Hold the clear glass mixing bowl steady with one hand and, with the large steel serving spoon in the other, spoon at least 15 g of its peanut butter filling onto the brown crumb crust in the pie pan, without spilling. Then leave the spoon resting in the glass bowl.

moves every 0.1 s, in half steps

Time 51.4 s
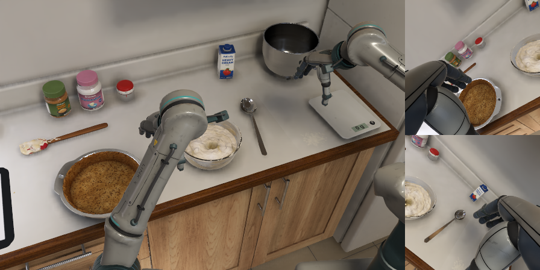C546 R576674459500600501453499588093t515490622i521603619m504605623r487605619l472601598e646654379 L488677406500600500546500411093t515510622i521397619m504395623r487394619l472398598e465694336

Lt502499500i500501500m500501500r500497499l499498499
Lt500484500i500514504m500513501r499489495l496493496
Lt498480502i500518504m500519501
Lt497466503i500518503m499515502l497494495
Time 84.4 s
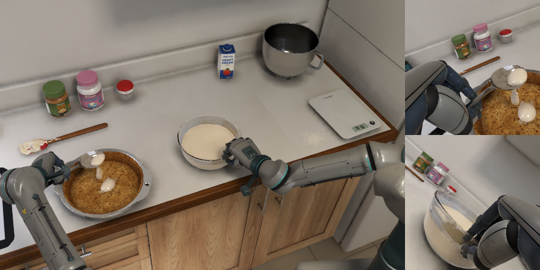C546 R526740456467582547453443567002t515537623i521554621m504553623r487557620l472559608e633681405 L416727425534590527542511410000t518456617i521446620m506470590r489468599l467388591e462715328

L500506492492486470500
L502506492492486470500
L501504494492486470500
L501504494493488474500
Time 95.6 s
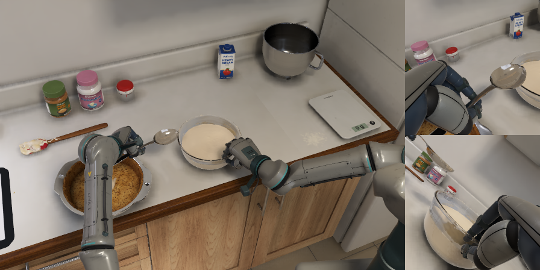C546 R526740456467582547453443567002t514537623i521554621m504553623r487557620l471559608e633682405 L467725449546587518524508403000t518456617i521446620m506470590r489468599l467388591e462713334

L594488551497508504500
L593488553497508505500
L594490551496508507500
L590492548495508507500
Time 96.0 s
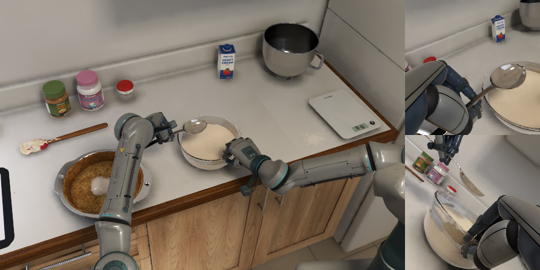C546 R526740456467582547453443567002t514537623i521554621m504553623r487557620l471558608e633682405 L488723459543589513517506402000t518456617i521446620m506470590r489468599l467388591e464708346

L572498539489504514500
L548504528483502523500
L527508516480500527500
L513514509478498528500
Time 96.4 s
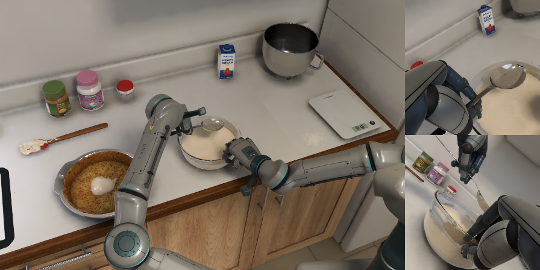C546 R526740456467582547453443567002t515537623i521554621m504553623r487557620l471558608e633681405 L499725465529596501515496401000t518456617i521446620m506470590r489468599l467388591e468701358

L509518506480498529500
L511524506480500527500
L513530507486500522500e517494530
L513538509491500515500e511504525
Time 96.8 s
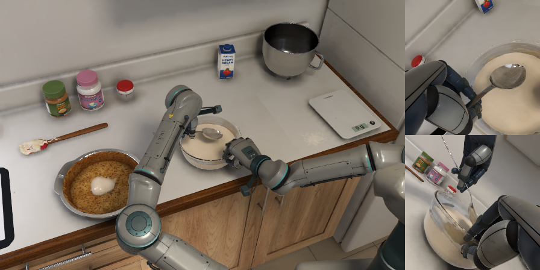C546 R526740456467582547453443567002t515537623i521554621m504553623r487557620l472558608e633681405 L500730466510599488517486403000t518456617i521446620m506470590r489468599l467388591e473698366

L511542506495500507500
L509540506
Rt501514495r501495498 L509538506
L509534506
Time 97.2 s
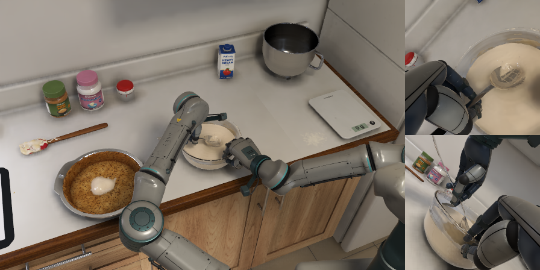C546 R526740456467582547453443567002t514537623i521554621m504553623r487557620l471558608e633681405 L502739467507599485518484403000t518456617i521446620m506470590r489468599l467388591e474699368

L505522503
hold
Lt498489494i499512495m499500504
Lt497488494i499513495m499500506
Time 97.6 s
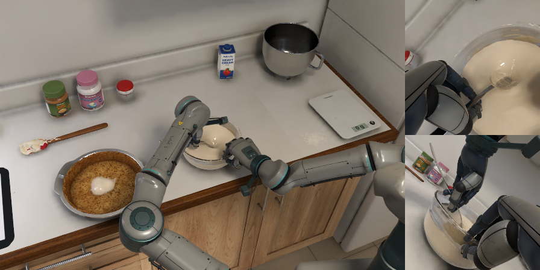C546 R526740456467582547453443567002t514537623i521554621m504553623r487557620l471558608e633681405 L503742468507599485518484403000t518456617i521446620m506470590r489468599l467388591e474700369

Lt495488493i499514494
Lt495487492i499515493m499498507
Lt495486492i498516492m500496509r500502498
L502496500t495485492i499516492m501494511
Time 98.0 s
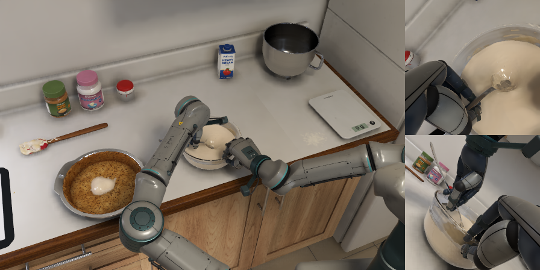C546 R526740456467582547453443567002t514537623i521554621m504553623r487557620l472558608e633681405 L503742468507599485518484403000t515458618i518449619m504471590r489469599l467388591e474700369

Lt501486493i502507498m502497504
Li501507497m503496506
L500500500i501506498m502494508
Lt498486493i500510495m501493511r500502497
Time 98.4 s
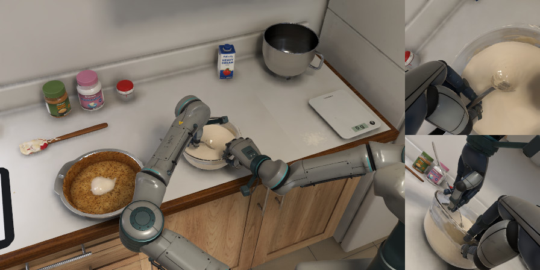C546 R526740456467582547453443567002t514537623i521554621m504553623r487557620l471558608e633681405 L503742468507599485518484403000t519457617i522447620m506470590r489469599l467388591e474700369

Lt496501499i500501500m500492512r500495507
Lt494516500i499492501m500491512r500487511
Li498492501m499491512r501487510
Lt492513499i497492501m499495508r502486509
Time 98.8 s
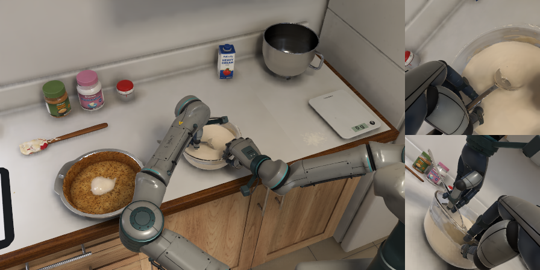C546 R526740456467582547453443567002t514537623i521554621m504553623r487557620l471558608e633681405 L503742468507599485518484403000t516467617i522441621m507464599r490458609l467388591e474700369

Lt499506500i496492500m498504497r503485508
Lt502503501i499492500m498509489r503484507
Lt503500502i502492500m499508490r502483506
Lt502501503i503492501m501503495r499485504
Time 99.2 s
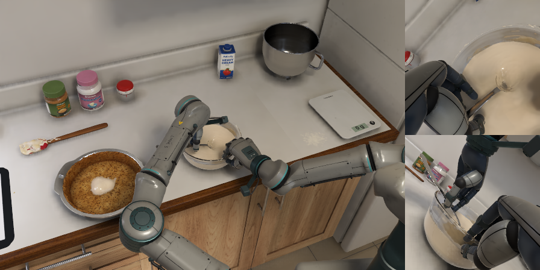C546 R526740456467582547453443567002t514536623i521554621m504553623r487557620l471558608e633681405 L503741468507599485518484403007t515473618i520431621m504470592r493440618l467388591e474700369

Lt501503503i502495501m501499500r497487502
Lt500505502i500497501r496491500
Lt500504502r497495500
Lt499503501r498498500
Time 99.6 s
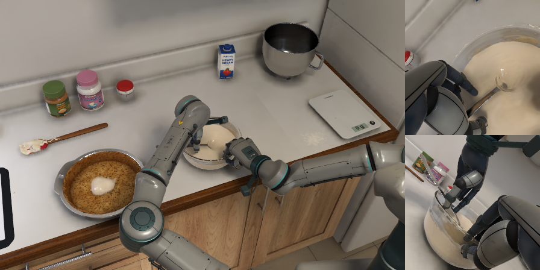C546 R526740456467582547453443567002t514536623i521554621m504553623r487557620l471558608e633681405 L503741468507599485518484403014t515477621i521426623m505469592r489426620l467388591e474700369

hold
Lr499500500
hold
hold
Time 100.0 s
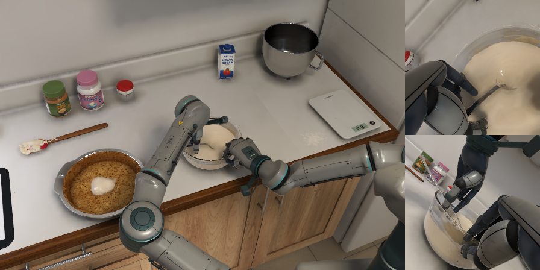C546 R526740456467582547453443567002t514536623i521554621m504553623r487557620l471558608e633681405 L503742468507599485518484403015t515478622i521426623m505469592r488426620l467388591e474700369

L500502500
Lt500501500
hold
hold
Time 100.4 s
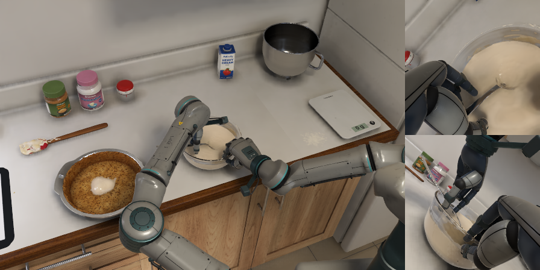C546 R526740456467582547453443567002t514536623i521554621m504553623r487557620l471558608e633681405 L503742468507599485518484403016t515478622i521426623m505469592r488426620l467388591e474700368

hold
hold
hold
hold
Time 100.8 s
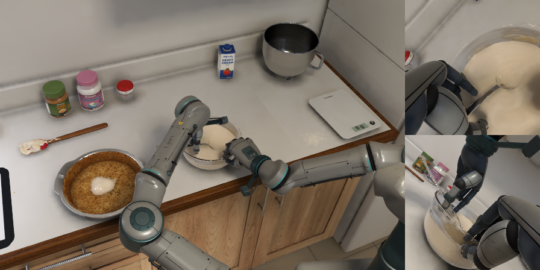C546 R526740456467582547453443567002t514536623i521554621m504553623r487557620l471558608e633681405 L503742468507599485518484403016t515479622i521426623m505469592r488426620l467388591e474700368

hold
hold
hold
Rt501512496i500496499r500496499l500498500 L505480503
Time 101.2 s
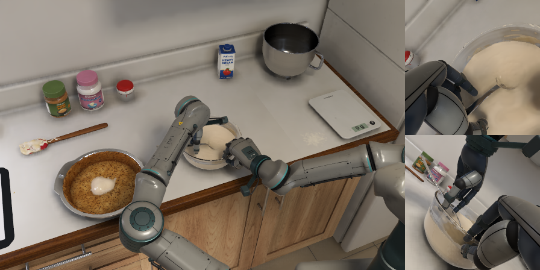C546 R526740456467582547453443567002t514536623i521554621m504553623r487556620l471558608e633681405 L503742468507599485518484403016t515479622i521426623m505469592r488426620l467388591e474700368

Rt500505498i500498499m500498499r500498499l500499500 L509460506
Rt500499500i500501500m500501500r500501500l500501500 L511448508
Rt500497500i500503501m500503500r500503500l501502500 L509444506e512484511
Rt500496500i500505501m500505500r500505500l500503500 L500440500e507488504
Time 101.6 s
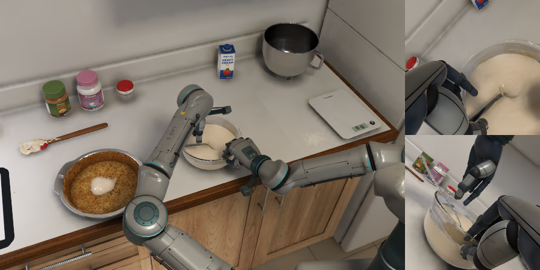C546 R526740456467582547453443567005t514535623i521555621m504554623r487558620l471559608e633681405 L505731469507599485518484403016t515479622i521426623m505469592r488426620l467388591e476696371

Rt500487499i500514502m500512500r499517500l500514500 L485438491
Rt500489499i500515501m500516500r501511499l500513500 L469438484
Rt501492500i500511501r501508499l501512499 L458440475
Rt501498500 L452442472
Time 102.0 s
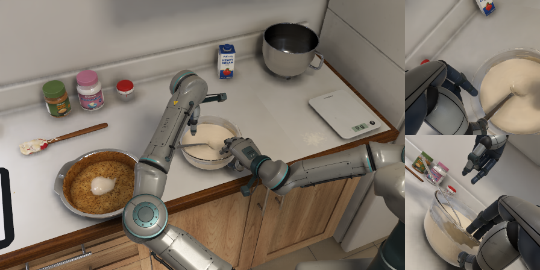C546 R526741456467582547453442567031t514524622i521570623m504569623r487571620l472573608e633682405 L499718466507599485518484403016t515479622i521426623m505469592r488426620l467388591e476693368

Rl501501500 L454444473
L462452478
R500498500 L471464484
R503484496 L484480491
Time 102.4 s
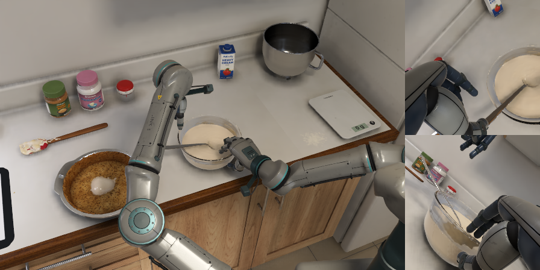C546 R526740456467582547453442567033t515524622i521571623m504571623r488571620l473574608e633682405 L491708461507599486518485403016t515479622i521426623m505469592r488426620l467388591e475690365

R506466491
R510454490
R516448493
R527442499
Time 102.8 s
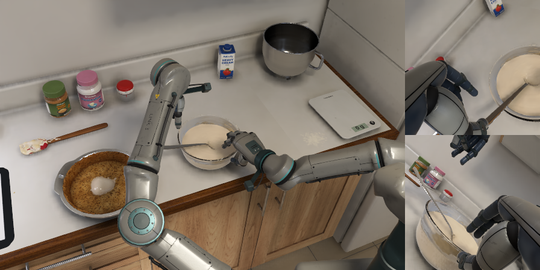C546 R528731454467582547453442567033t515524622i521571623m504571623r488571620l473574608e637676402 L490707460507599485518484403016t515479622i521426623m505469592r488426620l467388591e475690365

R538436505
R545436511
R546442515
R538454514
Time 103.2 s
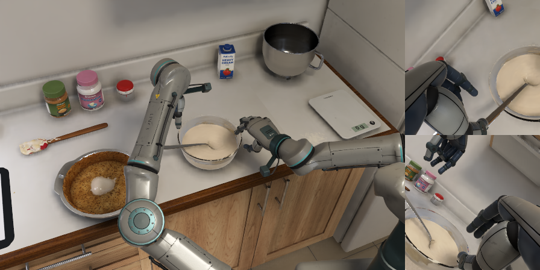C546 R537718456467582547453442567033t515524622i521571623m504571623r488571620l473574608e647669396 L490707460507599485518484403016t515479622i521426623m505469592r488426620l467388591e475690365

R527466509
R513482505
hold
hold
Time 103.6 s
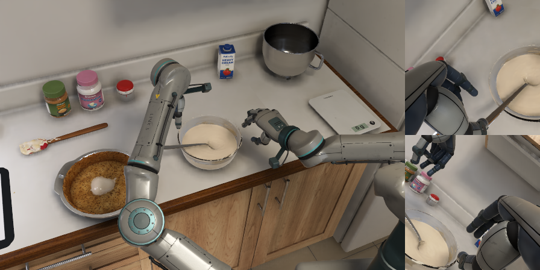C546 R541713457467582547453442567033t515524622i521571623m504571623r488571620l473574608e650667394 L490707460507599485518484403016t515479622i521426623m505469592r488426620l467388591e475690365

hold
hold
hold
hold
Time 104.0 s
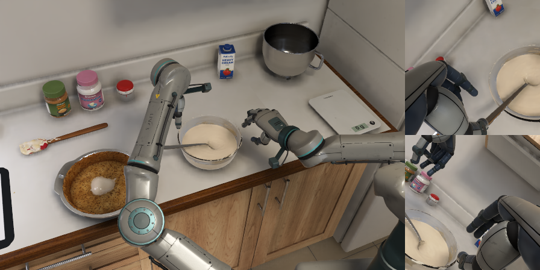C546 R541713457467582547453442567033t515524622i521571623m504571623r488571620l473574608e650667394 L490707460507599485518484403016t515479622i521426623m505469592r488426620l467388591e475690365

hold
hold
hold
hold
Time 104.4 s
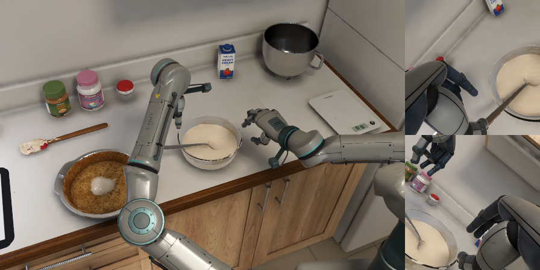C546 R541713457467582547453442567033t515524622i521571623m504571623r488571620l473574608e650667394 L490707460507599485518484403016t515479622i521426623m505469592r488426620l467388591e475690365

hold
hold
hold
hold
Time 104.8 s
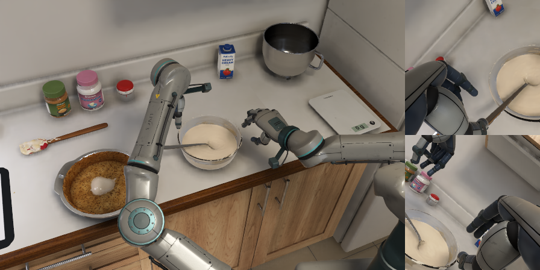C546 R541713457467582547453442567033t515524622i521571623m504571623r488571620l473574608e650667394 L490707460507599485518484403016t515479622i521426623m505469592r488426620l467388591e475690365

hold
hold
hold
hold
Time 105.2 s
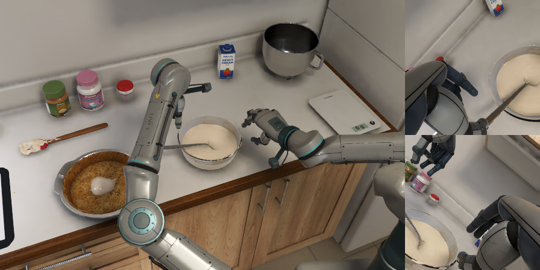C546 R541713457467582547453442567033t515524622i521571623m504571623r488571620l473574608e650667394 L490707460507599485518484403016t515479622i521426623m505469592r488426620l467388591e475690365

done
